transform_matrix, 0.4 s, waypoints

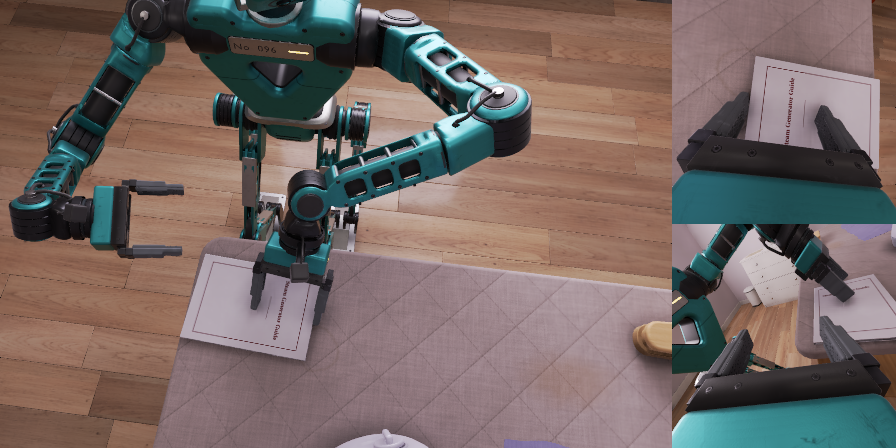R 435 -107 958, -21 95 -23, 97 17 -16, 94. L 543 93 903, 61 -12 -78, -11 -99 6, 94. Camera 743 189 1717, -40 -4 -91, -12 99 1
right matrix: 0.113 0.972 -0.205 0.435 0.252 0.172 0.952 -0.107 0.961 -0.159 -0.225 0.958; gripper: 0.094
left matrix: 0.784 -0.109 0.612 0.543 -0.047 -0.992 -0.116 0.093 0.619 0.062 -0.783 0.903; gripper: 0.094

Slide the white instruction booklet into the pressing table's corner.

right matrix: 0.114 0.972 -0.206 0.435 0.251 0.172 0.952 -0.107 0.961 -0.160 -0.225 0.958
left matrix: 0.784 -0.108 0.611 0.533 -0.051 -0.993 -0.110 0.106 0.619 0.055 -0.784 0.939
